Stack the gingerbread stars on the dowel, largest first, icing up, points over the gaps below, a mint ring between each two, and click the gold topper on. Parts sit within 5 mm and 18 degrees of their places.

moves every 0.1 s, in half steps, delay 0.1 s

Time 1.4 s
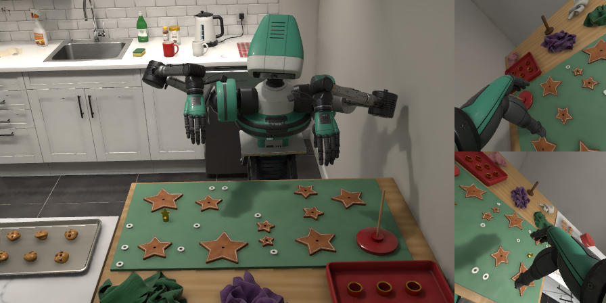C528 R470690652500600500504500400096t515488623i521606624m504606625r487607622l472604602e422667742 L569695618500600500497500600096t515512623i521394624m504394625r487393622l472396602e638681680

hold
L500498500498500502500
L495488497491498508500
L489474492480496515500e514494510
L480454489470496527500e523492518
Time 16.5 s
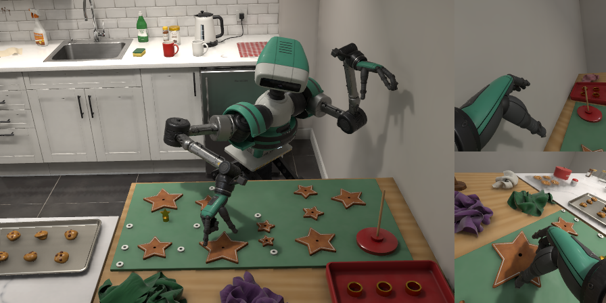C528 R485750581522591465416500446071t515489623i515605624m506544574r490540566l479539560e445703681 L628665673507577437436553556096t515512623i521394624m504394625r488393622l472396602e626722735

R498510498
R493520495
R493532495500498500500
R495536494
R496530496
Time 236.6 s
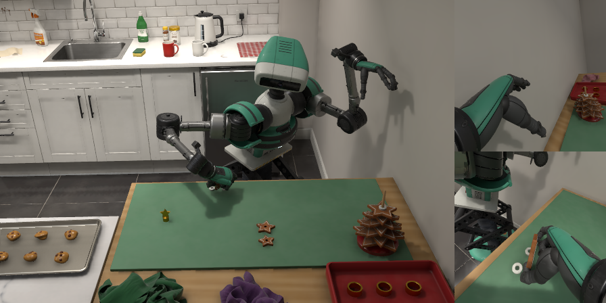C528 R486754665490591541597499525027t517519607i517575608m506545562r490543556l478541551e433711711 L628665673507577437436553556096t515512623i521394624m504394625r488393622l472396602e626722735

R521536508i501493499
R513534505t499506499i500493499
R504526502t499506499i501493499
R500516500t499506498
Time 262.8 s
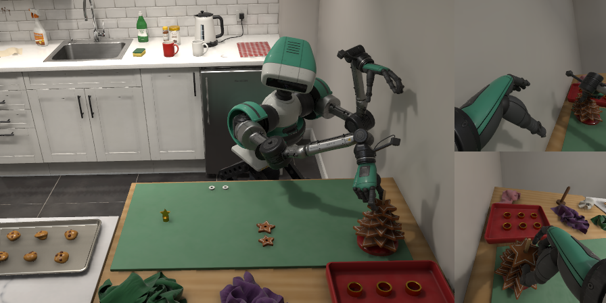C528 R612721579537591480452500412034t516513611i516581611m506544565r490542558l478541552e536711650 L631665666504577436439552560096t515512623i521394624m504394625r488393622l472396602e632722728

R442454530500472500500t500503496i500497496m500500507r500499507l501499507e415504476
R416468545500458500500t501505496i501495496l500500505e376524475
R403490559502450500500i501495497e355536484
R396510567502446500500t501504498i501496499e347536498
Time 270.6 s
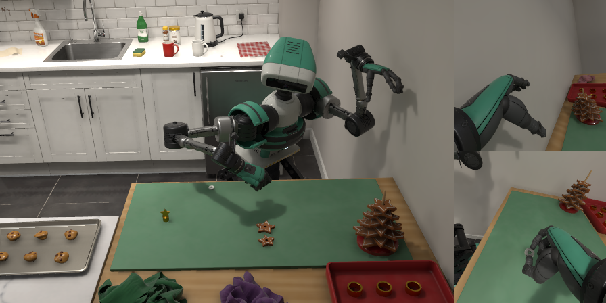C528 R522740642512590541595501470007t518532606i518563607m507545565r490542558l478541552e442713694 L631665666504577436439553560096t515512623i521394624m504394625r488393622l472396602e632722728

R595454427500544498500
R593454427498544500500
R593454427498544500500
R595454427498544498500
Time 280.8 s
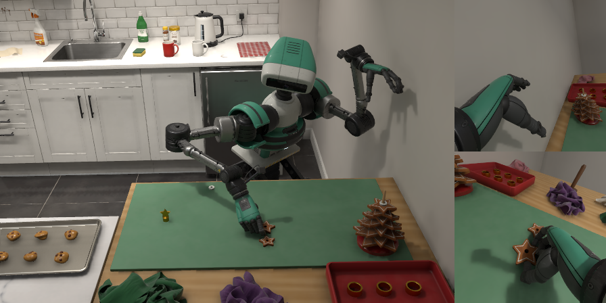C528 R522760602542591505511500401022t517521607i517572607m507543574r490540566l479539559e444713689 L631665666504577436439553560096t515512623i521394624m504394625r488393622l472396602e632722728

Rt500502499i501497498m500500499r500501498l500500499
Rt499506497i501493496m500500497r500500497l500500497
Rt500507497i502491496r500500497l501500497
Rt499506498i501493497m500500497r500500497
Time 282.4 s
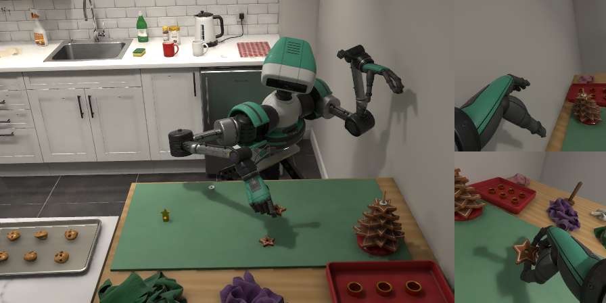C528 R532737598541591505511500401022t517521607i517572607m507545564r490541557l478541552e450715678 L631665666504577436439552560096t515512623i521394624m504394625r488393622l472396602e632722728

R580400472t500504499i501494499
R590408468500500498500
R601422464
R609436461t500505498i501494498l500501499e620476431
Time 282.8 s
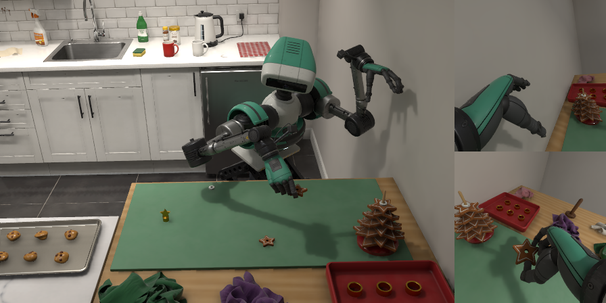C528 R549715592542591505511500401022t517521607i517571608m507545564r490543557l478541552e467715659 L631665666504577436439553560096t515512623i521394624m504394625r488393622l472396602e632722728

R619456459498498500500t500506498i501493498m500500499r500500499e619468447
R623472459t500507498i501492497
R624488456498500500500t500508498i501491497
R624498454t501509497i502490496
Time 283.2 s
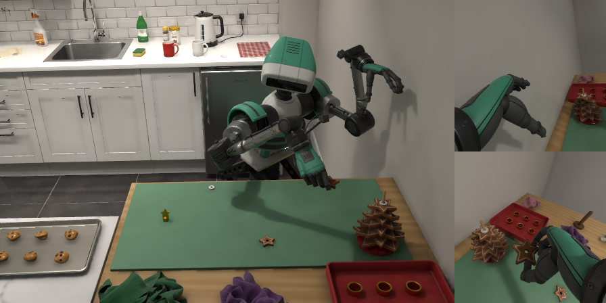C528 R573704584542591506512501401022t517521607i517571608m507545563r490543556l478542551e493709648 L631665666504577436439553560096t515512623i521394624m504394625r488393622l472396602e632722728

R618504457r500501500
R605504462t500509497
R576502473
R546502482
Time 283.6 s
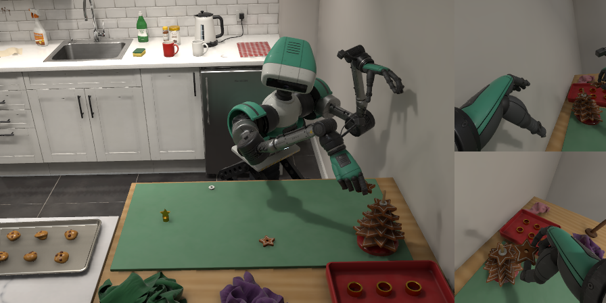C528 R598704575541591507512501401022t517521607i517571608m507545563r490543556l478542551e520703647 L631665666504577436439552560096t515512623i521394624m504394625r488393622l472396602e632722728

R518502489
Rt500508498i501491497
R500500498t500505499i500494498
Rt500504499i500495499
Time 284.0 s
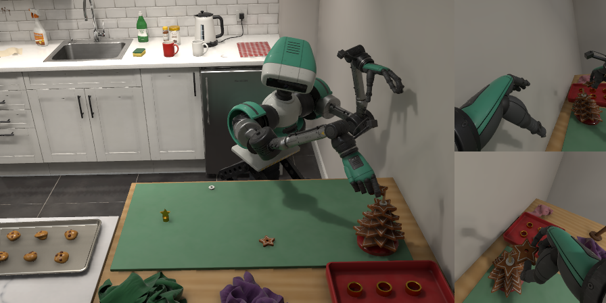C528 R604704573542591505512500401022t517521607i517571608m507545563r490543556l478542551e527701649 L631665666504577436439553560096t515512623i521394624m504394625r488393622l472396602e632722728

hold
hold
Ri501495498m500500501
hold
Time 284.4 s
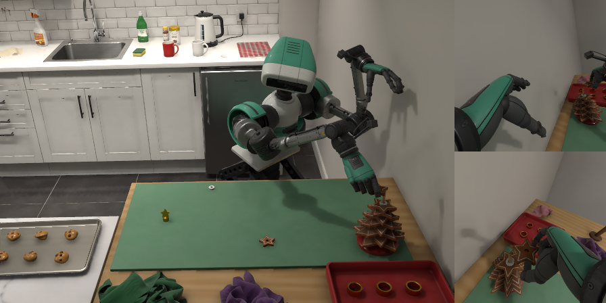C528 R604704573542591505512500401022t517521607i517571608m507545563r490543556l478542551e527701649 L631665666504577436439552560096t515512623i521394624m504394625r488393622l472396602e632722728

R502500502
R516502509500498500500
R529502517500496500500
R538504522500496500500
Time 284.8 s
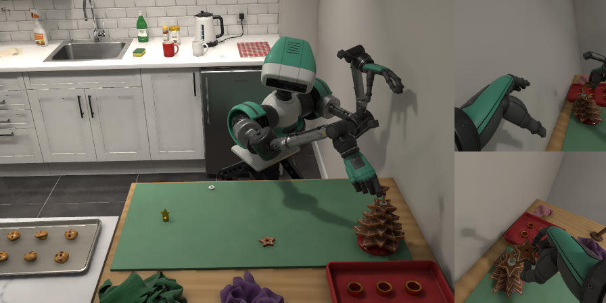C528 R606705574542591505513500401022t517521607i517571608m507545564r490543556l478542551e528701649 L631665666504577436439553560096t515512623i521394624m504394625r488393622l472396602e632722728

R536504522
R523504514500498500500
R507502505
R500506500
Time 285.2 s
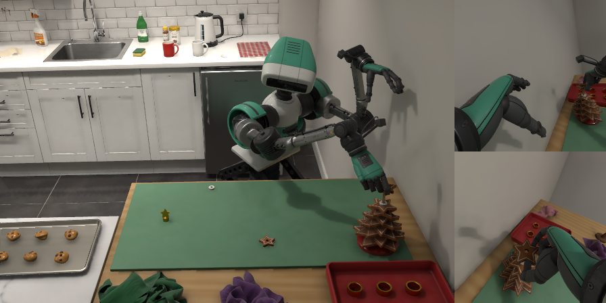C528 R612706578541591506515500401022t517521607i517571608m507545564r490543556l478542551e531702650 L631665666504577436439552560096t515512623i521394624m504394625r488393622l472396602e632722728

R498510500
R498514500
R500516500
R500516502
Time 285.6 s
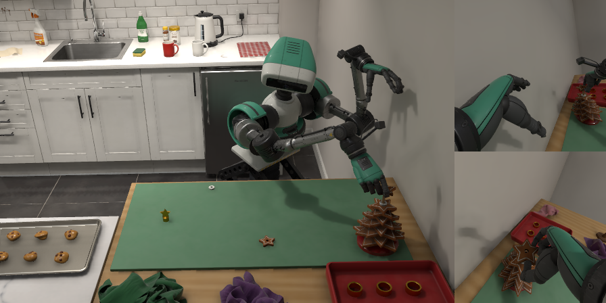C528 R612708578542591506515500401022t517521607i517571608m507545564r490543556l478542551e530703649 L631665666504577436439553560096t515512623i521394624m504394625r488393622l472396602e632722728

R500512502
hold
R500502500
hold
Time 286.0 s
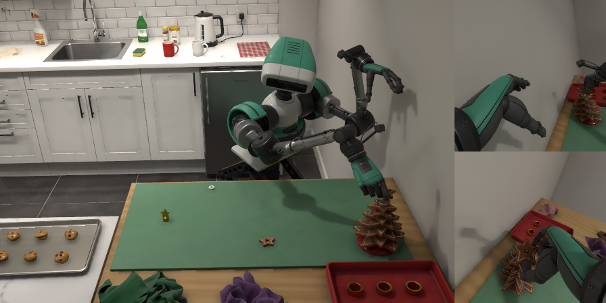C528 R612711578542591506515500401022t517521607i517571608m507545564r490543556l478542551e529705648 L631665666504577436439553560096t515512623i521394624m504394625r488393622l472396602e632722728

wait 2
R498508500e491500497
R498518500e487506496
R498530500e483518495
R500536502e486520492
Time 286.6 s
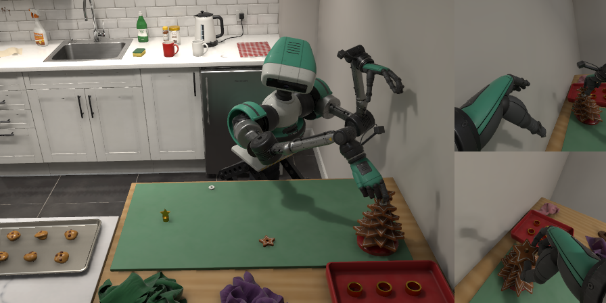C528 R612713578542591506515500401022t517521607i517571608m507545564r490543556l478542551e528706648 L631665666504577436439552560096t515512623i521394624m504394625r488393622l472396602e632722728

R500532500
R500518500
R500506500
hold
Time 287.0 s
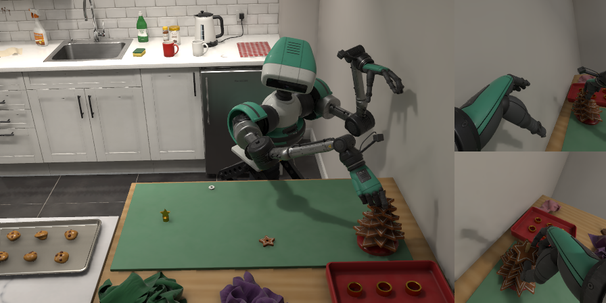C528 R612719578542591506515500401022t517521607i517571608m507545564r490543556l478542551e525709647 L631665666504577436439552560096t515512623i521394624m504394625r488393622l472396602e632722728

hold
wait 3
R500498502t500502499i500497499
Rt500500501i500499500
R500498500t500499500i500501500
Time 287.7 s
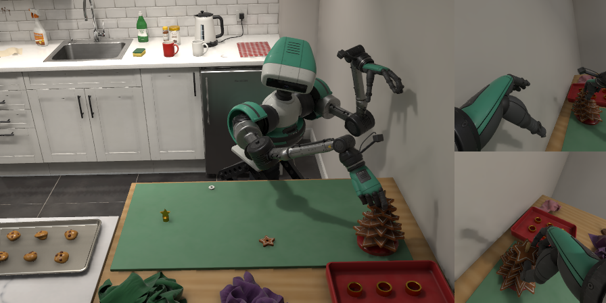C528 R612719578542591506515500401022t517521607i517571608m507545564r490543556l478542551e525709647 L631665666504577436439553560096t515512623i521394624m504394625r488393622l472396602e632722728

Rt500498500i500502500
Rt500497500i500502500
R498496500t499497500i500503500
R496484501t499496500i499505500m500499504r500498503l501498502
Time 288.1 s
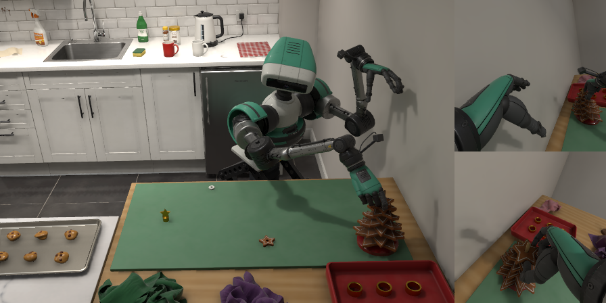C528 R612719578542591506515500401025t517519607i517574608m507545564r490543556l478542551e525709647 L631665666504577436439553560096t515512623i521394624m504394625r488393622l472396602e632722728

R488468500500498500500m500499507r500499503l500499503
R465456498500490500500m500499507r500498506l500498506
R437454497500480500500t500503499i500497500m500500507r500498508l501499507
R411470511500472500500t499502500i500498500l501499505
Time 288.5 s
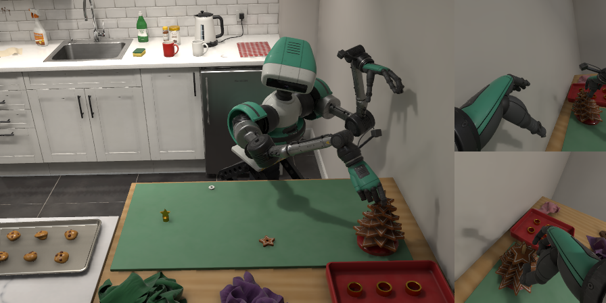C528 R609713577541591508518500402030t516515607i516578608m507543570r490542560l478540554e524707647 L631665666504577436439552560096t515512623i521394624m504394625r488393622l472396602e632722728

R398490534500468500500t500505499i501495499m500500501r500500502l501500501
R395512552500466500500i500497500m500500501r500500501l500500501e376536501
R397526564502466500500i500497499m500500499r500500499l500500499e376538511
R399532572502464500500t501500500i500499500m500500501r500500501l500500501e378534523
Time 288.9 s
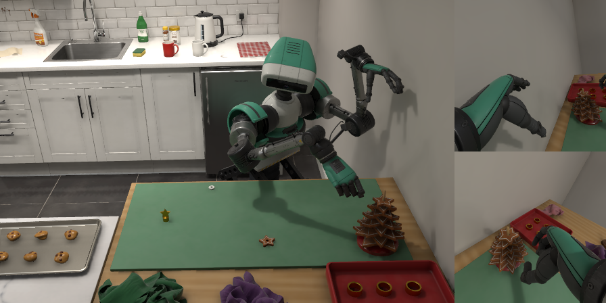C528 R589711583539591515538499408024t516520606i516574607m507543574r490540566l479539559e504711645 L631665666504577436440552560096t515512623i521394624m504394625r488393622l472396602e632722728

R399534574502464502500t500501500i500498500m499500500r500501500e384526534
R399534572502464502500t500504499i501494499m500500497r500501498l500500498e388516546
R399534572502464500500t500499500i500499500m500501500r499500500l500499500
R399534572502464500500t500499501i500502501m500500501r500499501l500500501
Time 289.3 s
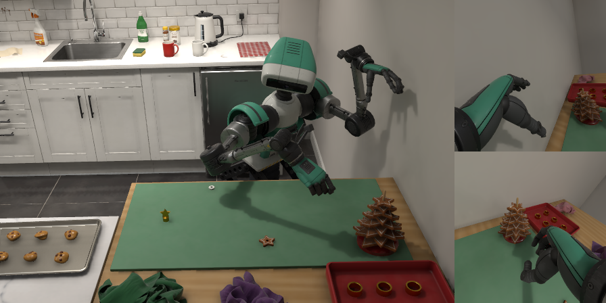C528 R567718598533591524560499420020t516522606i517570607m506543573r490541565l479539559e479717652 L631665666504577436439552560096t515512623i521394624m504394625r488393622l472396602e632722728

R399532572502464502500t500498501
R401532572502466502500
R401532572502466500500
R399534572502464500500
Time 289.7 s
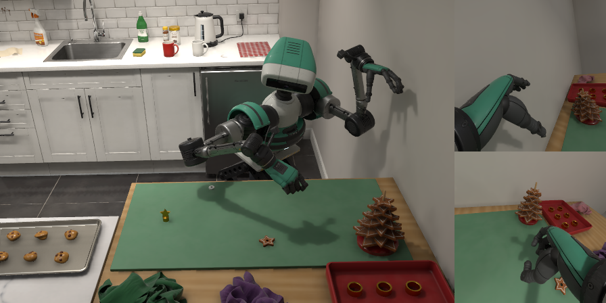C528 R545725613526591532578499437022t516521607i517572608m506543574r490540566l479539560e459715667 L631665666504577436440552560096t515512623i521394624m504394625r488393622l472396602e632722728

R399534572502464502500
R399534574502464502500e456488577
R399534574502464502500e464496573
R399534572502464502500e469500570
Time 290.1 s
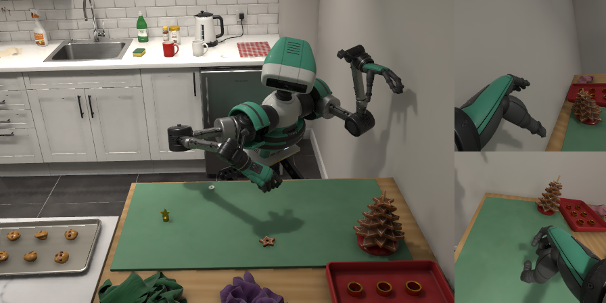C528 R524732629517591537591500459022t516521607i517572608m506543574r490540566l479539560e447710684 L631665666504577436439552560096t515512623i521394624m504394625r488393622l472396602e632722728

R399536572502466502500
R401534572502466502500
R401536574502464502500
R401538574502464502500
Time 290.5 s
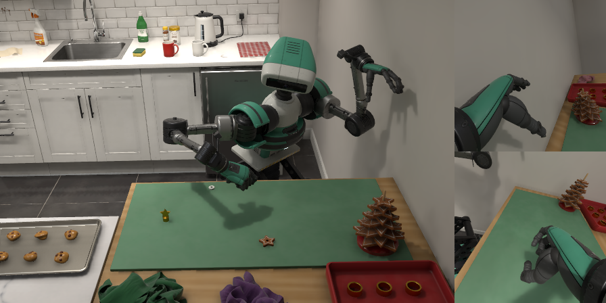C528 R502739644507591540598500482022t516521607i517572608m506543574r490540566l479539560e441710700 L631665666504577436440553560096t515512623i521394624m504394625r488393622l472396602e632722728

R403542572502464502500
R408544567502466502500
R415542561502470502500
R437534545502478502500
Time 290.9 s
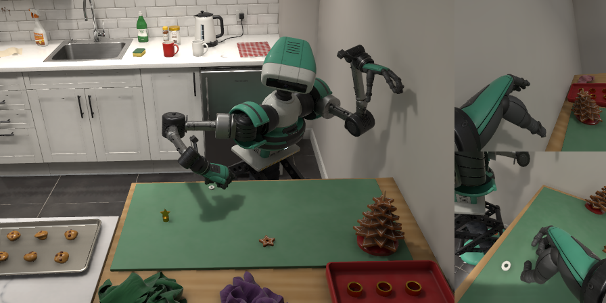C528 R482747658497591541600500507022t516521607i517572608m506543574r490540566l479539560e438711713 L631665666504577436439552560096t515512623i521394624m504394625r488393622l472396602e632722728

R460522529502484502500
R482512513
R495504505
hold
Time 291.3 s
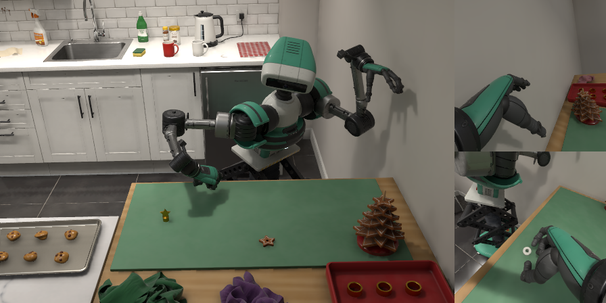C528 R472752665492591541598500519022t516521607i517572608m506543574r490540566l479539560e438711718 L631665666504577436439553560096t515512623i521394624m504394625r488393622l472396602e632722728

hold
hold
R507508505
R516516509e499510506
R520526513
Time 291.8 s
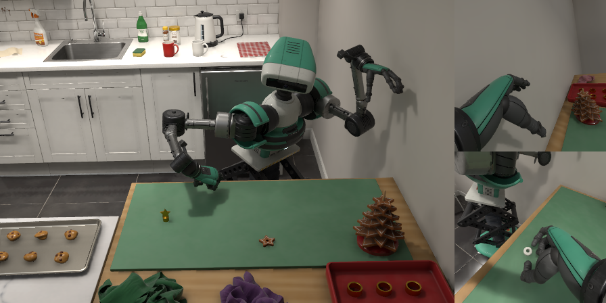C528 R473754666492591541598500519022t516521607i517572608m506543574r490540566l479539560e438711718 L631665666504577436439553560096t515512623i521394624m504394625r488393622l472396602e632722728

R518532511
R512528508
R505520503
R500510500
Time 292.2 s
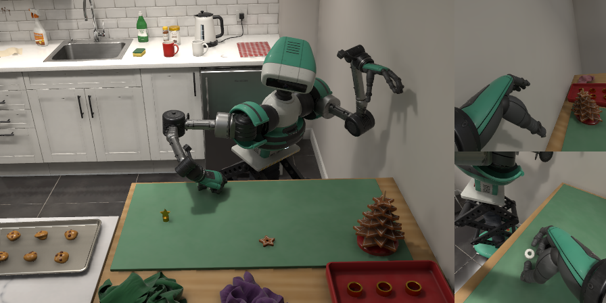C528 R476760668492591542598500519022t516521607i517572608m506543574r490540566l479539560e438713720 L631665666504577436439553560096t515512623i521394624m504394625r488393622l472396602e632722728

hold
Ri499501500
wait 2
R498504500t500506500i500495500
Rt501511500i501489501
R500502500t500502500i500499500l500500499
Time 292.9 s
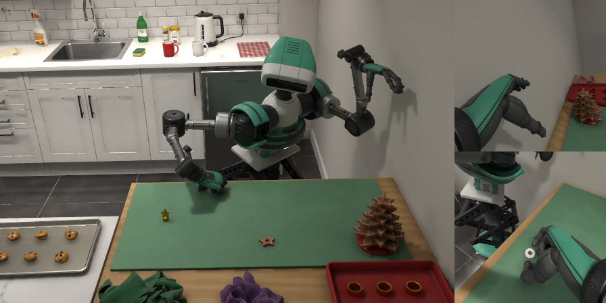C528 R476760668492591541598500519022t517521606i517572607m506543574r490540566l479539560e438713720 L631665666504577436439553560096t515512623i521394624m504394625r488393622l472396602e632722728

R500500500t500503499i500498499m500500497r500500497l500500497
Rt499502499i500499499l501500497
Rt500503499m500500497r500500497
Rt500502500i500498500m500500497r500500497l501501498
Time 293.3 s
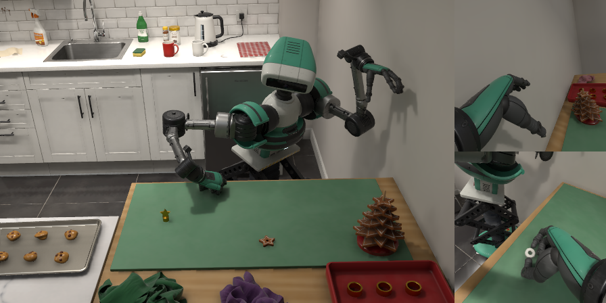C528 R476760668492591541598500519013t517527606i517567607m506543572r490540564l479539558e438713720 L631665666504577436439553560096t515512623i521394624m504394625r488393622l472396602e632722728

Rt500502500i500498500m500500497r500500497l500500498
Rt500501500i500499500m500500497r500501498l500500498
Ri500499500l500501498
Rt500501500i500498500r499502499l500501499
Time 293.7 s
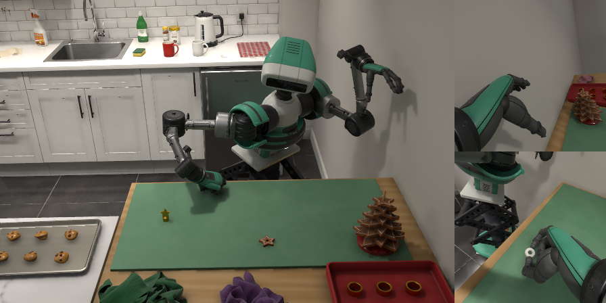C528 R476760668492591541598500519010t517529606i518565607m506543568r491540561l479540555e438713720 L631665666504577436439553560096t515512623i521394624m504394625r488393622l472396602e632722728

R500496500
R502486500t500502500
R507474495500502500500m500500501
R524464484500510500500l500500501
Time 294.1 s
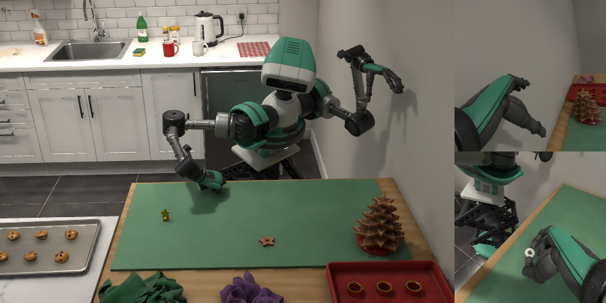C528 R476758668492591541598500519009t517530606i518564607m506543567r490541560l478541554e438713720 L631665666504577436439553560096t515512623i521394624m504394625r488393622l472396602e632722728

R545462468500518500500i500498499
R568460450500528500500
R585460439500536500500
R594458433500538498500t500502499i500498500
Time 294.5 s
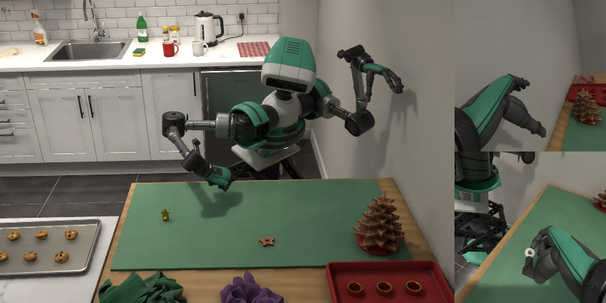C528 R488750660498591542600501504009t517530606i518564607m506543568r490542560l478541555e438711715 L631665666504577436439553560096t515512623i521394624m504394625r488393622l472396602e632722728

R596458433500540498500t501503499m500500499l501500500
R596458433500540498500i501497499m500501499l501500499
R596458431500540498500t501504499i501496499m500501498r500500499e512500441
R598458430498540498500m500501498r500501498l500500498e516502438
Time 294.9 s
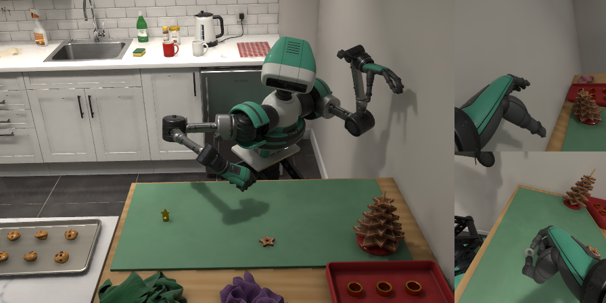C528 R508741646510590542597501476008t518531606i518564607m506544567r490542560l479541554e440710703 L631665666504577436439553560096t515512623i521394624m504394625r488393622l472396602e632722728

R598458430498542500500m500500498
R596458433498542500500
R596456433498540498500t500504499r500500499
R598458432498540498500m500500499
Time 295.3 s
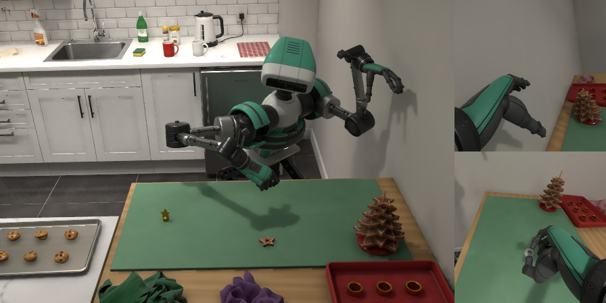C528 R529733631521591537586501449007t518531606i518563608m506544565r490542558l478541553e445710689 L631665666504577436439553560096t515512623i521394624m504394625r488393622l472396602e632722728

R598458432500542498500
R598458432500542498500
R598458432498540500500
R598458432498540500500
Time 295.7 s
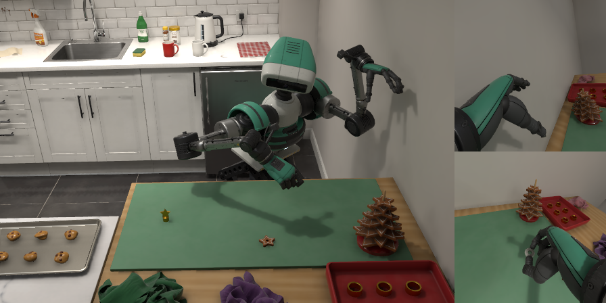C528 R550724617531590530568501427007t517532606i518563608m506544564r490542558l478541553e455713671 L631665666504577436439553560096t515512623i521394624m504394625r488393622l472396602e632722728

R598458430498542498500e601524418
R598458432498542500500
R598456432498542500500
R598458434498542500500
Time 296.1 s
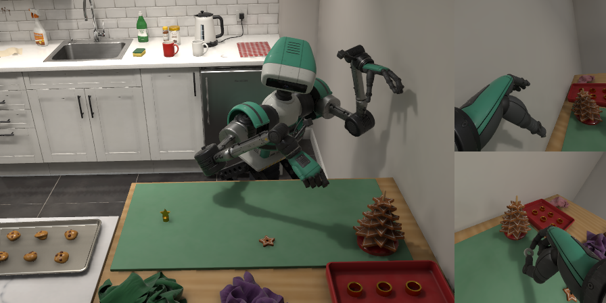C528 R571715603538590520544501410007t517532606i518563608m506544564r490542558l478541553e477718653 L631665666504577436439553560096t515512623i521394624m504394625r488393622l472396602e632722728

R598458432496542501500
R600460432496540501500
R600464434498540500500
R593476437498540502500
